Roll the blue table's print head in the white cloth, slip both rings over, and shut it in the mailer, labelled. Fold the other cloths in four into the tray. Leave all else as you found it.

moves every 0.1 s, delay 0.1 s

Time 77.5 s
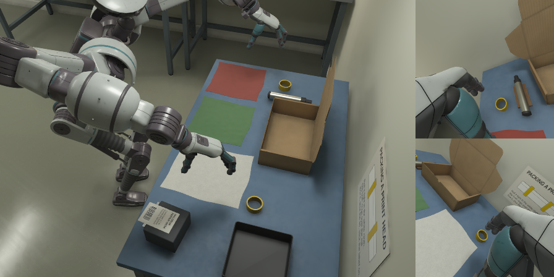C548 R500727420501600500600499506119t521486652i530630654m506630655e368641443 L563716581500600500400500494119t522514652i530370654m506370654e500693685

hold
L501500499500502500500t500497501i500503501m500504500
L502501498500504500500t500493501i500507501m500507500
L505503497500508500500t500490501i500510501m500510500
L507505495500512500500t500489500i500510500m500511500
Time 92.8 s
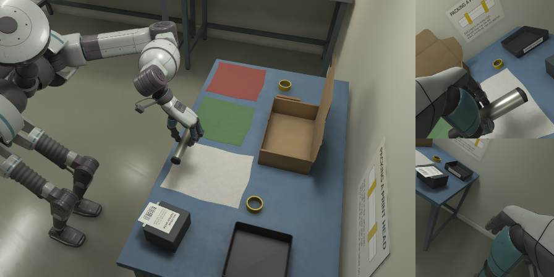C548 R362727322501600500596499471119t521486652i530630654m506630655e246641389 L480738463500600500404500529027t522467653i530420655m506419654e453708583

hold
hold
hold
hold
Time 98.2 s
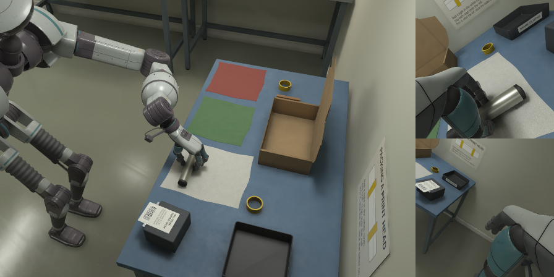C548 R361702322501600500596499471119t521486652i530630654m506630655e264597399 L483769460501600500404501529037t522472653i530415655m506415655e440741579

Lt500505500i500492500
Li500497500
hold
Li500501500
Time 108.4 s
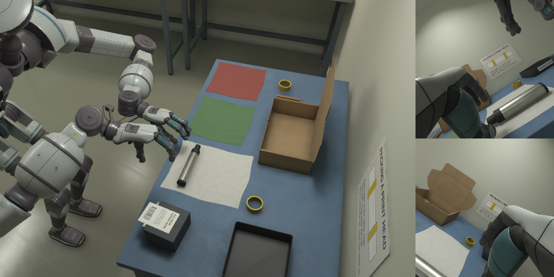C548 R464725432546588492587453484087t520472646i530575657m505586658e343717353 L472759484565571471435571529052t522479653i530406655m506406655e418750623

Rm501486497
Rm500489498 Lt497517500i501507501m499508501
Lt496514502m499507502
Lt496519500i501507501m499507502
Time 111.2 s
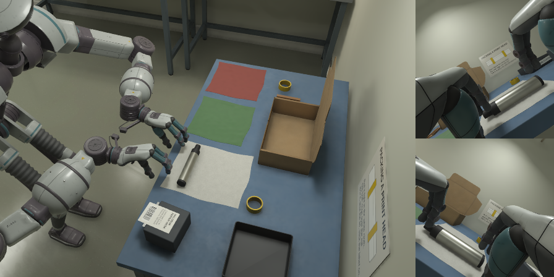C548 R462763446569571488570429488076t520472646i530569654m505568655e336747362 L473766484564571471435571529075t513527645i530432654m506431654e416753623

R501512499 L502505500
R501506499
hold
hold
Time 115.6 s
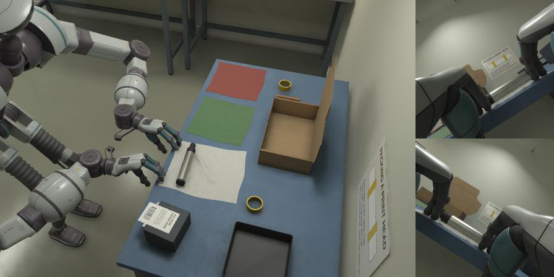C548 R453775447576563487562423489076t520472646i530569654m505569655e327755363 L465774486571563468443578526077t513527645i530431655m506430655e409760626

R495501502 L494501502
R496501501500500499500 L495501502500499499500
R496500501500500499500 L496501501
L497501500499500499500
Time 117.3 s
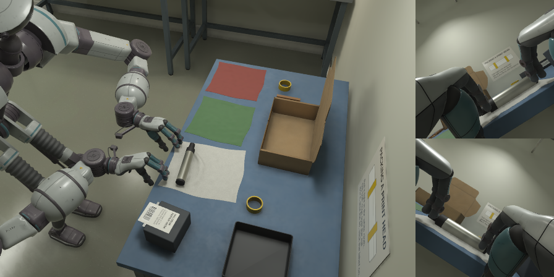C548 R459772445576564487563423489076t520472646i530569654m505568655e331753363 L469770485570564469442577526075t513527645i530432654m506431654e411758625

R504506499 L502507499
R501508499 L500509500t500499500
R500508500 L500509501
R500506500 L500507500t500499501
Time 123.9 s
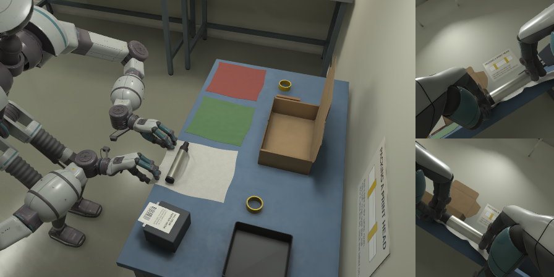C548 R449776449578561487561421490040t525509656i530569655m505571656e324756363 L461774487572561468444579525000t525443650i530426656m506428656e406761627

Rt504534496
Rt505533493
Rt505530491
Rt503519493
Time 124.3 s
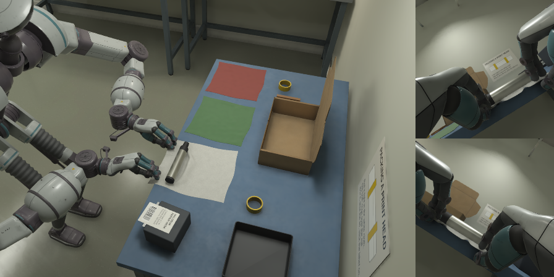C548 R449776449578561487561421490000t530550652i530570655m505571656e324756363 L461774487572561468444579525000t525443650i530426656m506428656e406761627

hold
hold
hold
hold
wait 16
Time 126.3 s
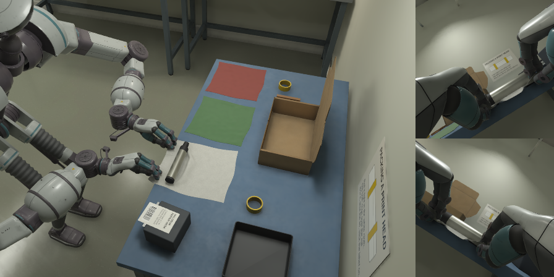C548 R449776449578561487561421490000t531558649i530575656m505571656e324756363 L461774487572561468444579525000t525443650i530426656m506428656e406761627

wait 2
R500500500 L500500500
R500498500500500501500 L500498500501500501500e504496500
R501495500501500502500 L500494500501500502500e506494500
R501492499501500503500 L500491500501500503500e507493500
R502490499501500504500 L502488500501500504500
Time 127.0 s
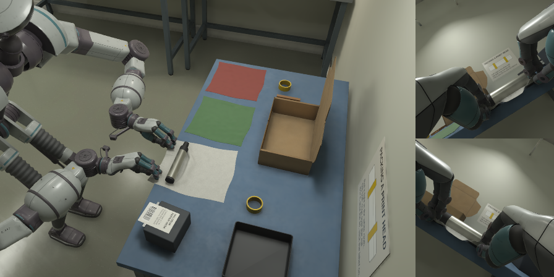C548 R449774449576563487562423489000t531558649i530575656m505568655e325755363 L461772487571563468442578525000t525443650i530426656m506431654e408760627

R504488499501499505500 L504488499502501505500
R506488498502499507500 L506488499502501507500
R507488497503499508500 L507488498502501508500
R507489497503499508500 L508488498502501508500
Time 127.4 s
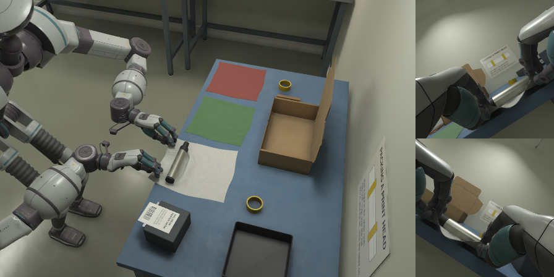C548 R451770448571570489569429488000t531558649i530575656m505568655e328751361 L462768487565570469436572528000t525443650i530426656m506432654e411756627

R508489498503498508500 L508488498502502508500
R509490497503498508500e511482494 L509489498502502509500
R509490497504498509500 L510490497502502510500
R509491496504498509500 L510491497502502510500
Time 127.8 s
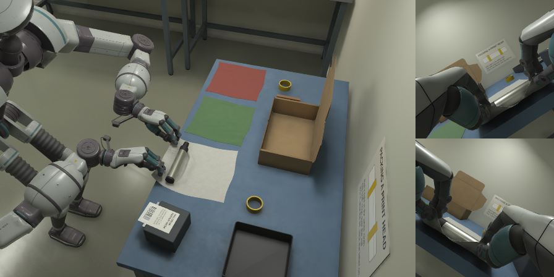C548 R454766447563578495577437487000t531558649i530575656m505568655e332744359 L466764486555578470429563532000t525443650i531426656m506432654e416750626

R510491496504498510500 L510491497501502510500e513482498
R511492496504499510500 L511491497501502510500
R512492496504499510500 L511492497502502510500
R511493496505498510500 L511493498502502511500
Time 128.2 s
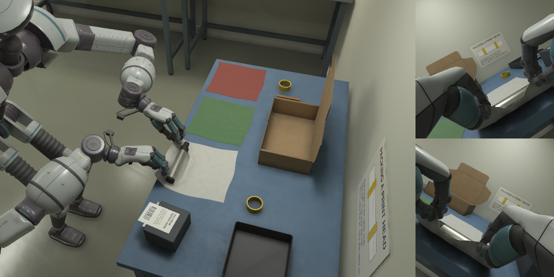C548 R458763446551586500585449485000t531558649i530575656m505568655e337738357 L469761485543585470422552535000t525443650i531426656m506432654e421744625

R511493495505498510500 L511493498502501511500
R510494495505499509500 L512493498501501511500
R510494496504499508500 L510493497501501510500
R508496498503499507500 L508495498501501508500
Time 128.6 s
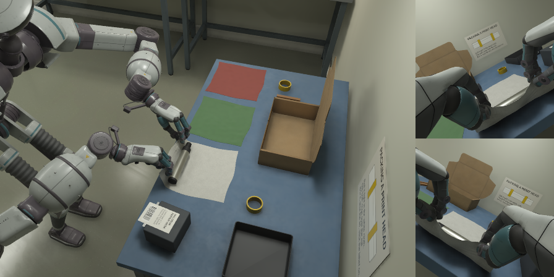C548 R461761445540591507591461484000t531558649i530575656m505568655e340733356 L473759484529591472415539537000t525442650i531426656m506432654e425738623

R506496498502499505500 L505496498500501505500
Re503493499
hold
hold
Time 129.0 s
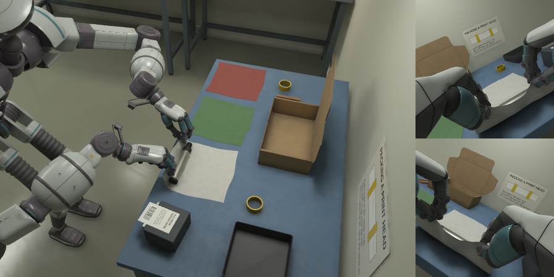C548 R463760444536593509593466484000t531558649i530575656m505568655e342730356 L474758483525593471414535538000t525442650i531426656m506432654e426737623

hold
hold
hold
R502500499501500501500 L502500500501500501500
R504500498501500503500 L504499499501500503500
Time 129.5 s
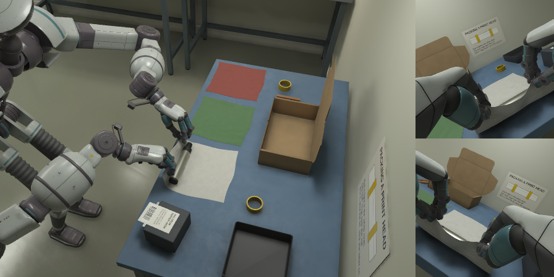C548 R463760444536593510593466484000t531558649i530575656m505568655e342730356 L474758483525593472414534538000t525442650i531426656m506432654e426737623

R507499497502500505500 L508498498501500505500e507491496
R510499496502500507500 L511498498502501507500
R512498495503500508500 L513498499502501509500
R513497494503499509500 L514497498502501509500
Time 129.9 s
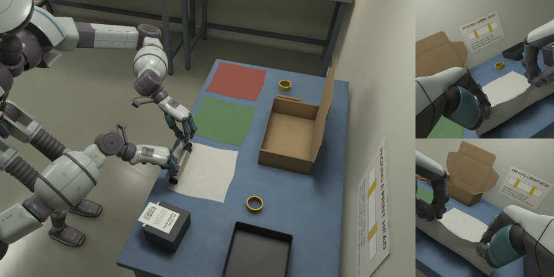C548 R466760443527595513595475483000t531558649i530575656m505568655e346728357 L478758483516595474412526539000t525442650i531426656m506432654e429733621

R512498494504499509500 L513498497502500510500
R513499494504500509500 L513499496502500510500
R513501495504500510500 L513501496502500510500
R513502496503500510500 L514502497503500510500
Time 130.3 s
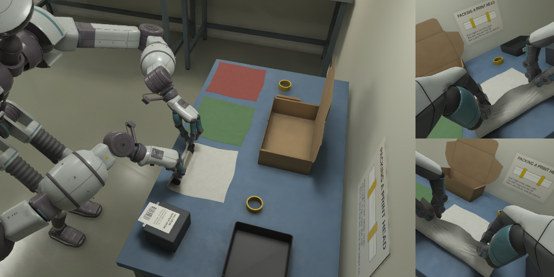C548 R470760441515597518598488483000t531558649i530575656m505568655e351725358 L482757481503597476409512540000t525442650i531426656m506432654e432730616

R512503496503500510500e515491505 L513502497503500510500
R511503497504500510500 L511503497502500511500
R510503496504500510500 L510504498502500510500
R508505497503500510500 L508505498503500510500
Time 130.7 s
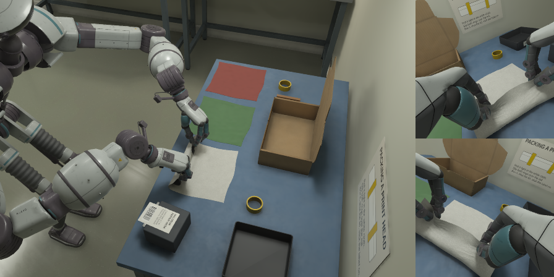C548 R474761440501597523598503483000t531558649i530575656m505568655e357723361 L486759481488597480409497540000t525442650i531426656m506432654e436729611

R507505498503500510500 L507505498503500510500
R506506498503500511500 L507505498504500511500e508494486
R506506498503501510500 L506505498503500510500e507494487
R506505498503501509500 L505504498503500509500
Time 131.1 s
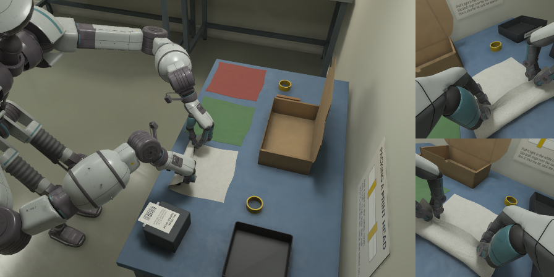C548 R476763440487595528597518483000t531558649i530575656m505568655e363722364 L488760480474595484410482540000t525442649i531426656m506432654e439727605

R504503498502500507500 L504505499502499507500
R502502499501500505500 L502503499502500505500
L501501500
hold
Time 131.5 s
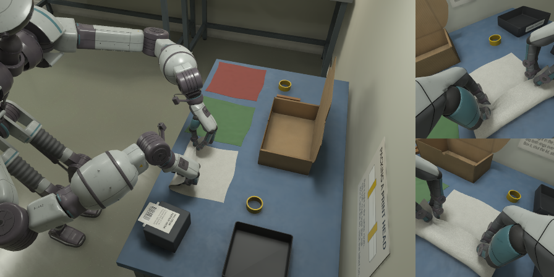C548 R477764439480593530595526483000t531558649i530575656m505568655e365722366 L489762480467593486412474539000t525442649i531426656m506432654e440726602

R500500500500500500500
hold
hold
hold
hold
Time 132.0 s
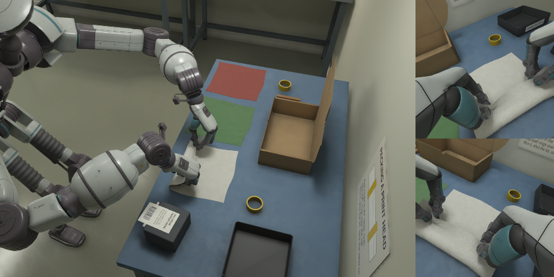C548 R477764439480593530595526483000t531558649i530575656m505568655e366722366 L489762480467593486412475539000t525442649i531426656m506432654e440726602

R502501499500500502500 L503501499500500501500
R505503498500500503500 L505503498501500503500
R508504498501500504500 L507504497502500504500
R507504499501500503500 L507504497502500504500
R505501499
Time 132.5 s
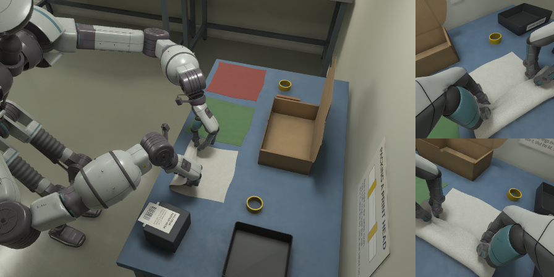C548 R479765439476592531594530484000t531558649i530575656m505568655e368722368 L491763479463592488413470539000t525442649i531426656m506432654e441726599

R501500499500500501500
hold
hold
hold
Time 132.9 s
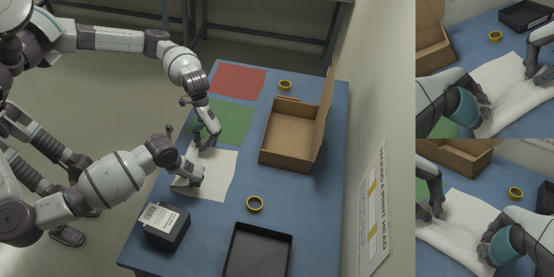C548 R479765438475592531594531484000t531558649i530575656m505568655e369722368 L492763479462592488413469539000t525442649i531426656m506432654e441726598

hold
Lt499512504i499493500m500492499
hold
Li499493500m500492499
